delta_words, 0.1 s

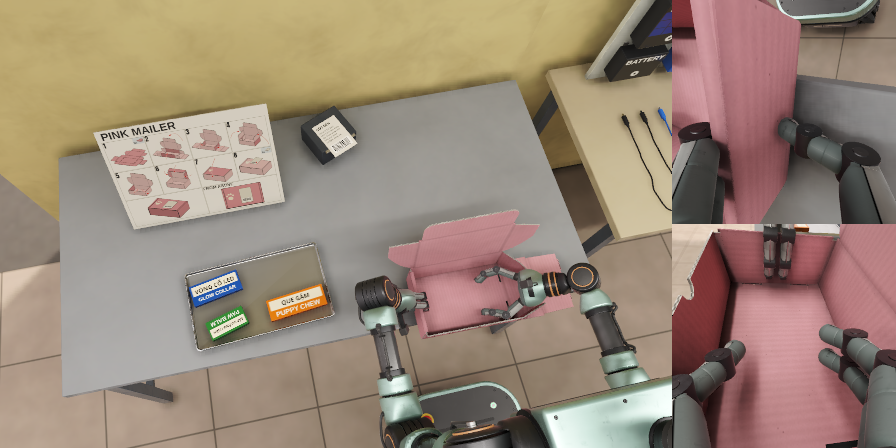R 385 1328 349, -87 50 -2, -11 -14 98, 63, tips 0 -42 146, 12 38 147, -12 38 147. L 207 1359 321, 49 87 7, -85 49 -17, 2, tips 0 3 139, 12 -17 146, -12 -17 146. Base. Camera 2185, 1 93 38, 100 -1 0

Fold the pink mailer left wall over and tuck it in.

R left 9 up 3 away 1 tipleft 4 close 4t500504499m500500500 L right 2 down 14 near 1 tipnear 1 close 2t500494499i500517495m500517495 B500500500
